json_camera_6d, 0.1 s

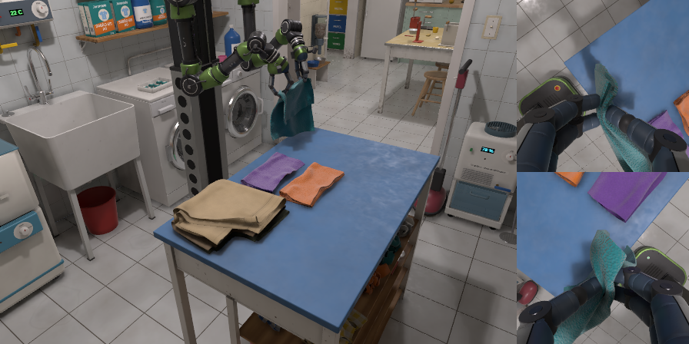R 101 -334 1596, 17 90 40, -98 20 -2, 3, tips 0 -10 142, 12 10 144, -12 11 144. L 208 -425 1716, 19 90 40, 24 35 -90, 3, tips 0 11 142, 12 -10 144, -12 -8 144. Base. Camera 1638, -3 -86 -51
{"right": {"position": [0.101, -0.334, 1.596], "rotation": [0.100, 0.386, -0.917, -0.980, 0.195, -0.025], "gripper": 0.003, "thumb": [0.000, -0.010, 0.142], "index": [0.012, 0.010, 0.144], "middle": [-0.012, 0.011, 0.144]}, "left": {"position": [0.208, -0.425, 1.716], "rotation": [0.952, -0.268, 0.148, 0.239, 0.353, -0.904], "gripper": 0.003, "thumb": [0.000, 0.011, 0.142], "index": [0.012, -0.010, 0.144], "middle": [-0.012, -0.008, 0.144]}, "base": [0.000, 0.000, 0.000]}

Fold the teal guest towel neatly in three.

{"right": {"position": [0.085, -0.340, 1.603], "rotation": [0.135, 0.426, -0.895, -0.985, 0.151, -0.077], "gripper": 0.000, "thumb": [0.000, 0.013, 0.129], "index": [0.012, -0.008, 0.135], "middle": [-0.012, -0.008, 0.135]}, "left": {"position": [0.196, -0.436, 1.724], "rotation": [0.964, -0.217, 0.151, 0.231, 0.415, -0.880], "gripper": 0.000, "thumb": [0.000, -0.015, 0.127], "index": [0.012, 0.009, 0.135], "middle": [-0.012, 0.008, 0.135]}, "base": [0.000, 0.000, 0.000]}
